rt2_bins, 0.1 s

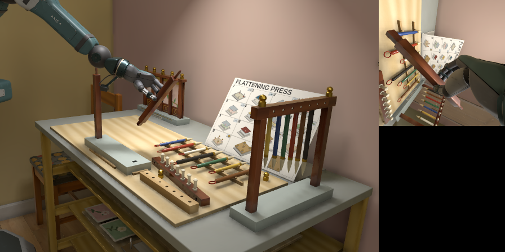R 761 276 226, 82 -26 -50, 30 95 -1, 15, tips 15 31 124, 24 62 125, 7 62 125. Base. Camera 1394 -695 462, -45 85 -28, 88 48 5

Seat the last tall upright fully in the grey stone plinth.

0 128 113 129 122 107 128 253 128 128 128 128 128 128 128 128 128 128 128 128
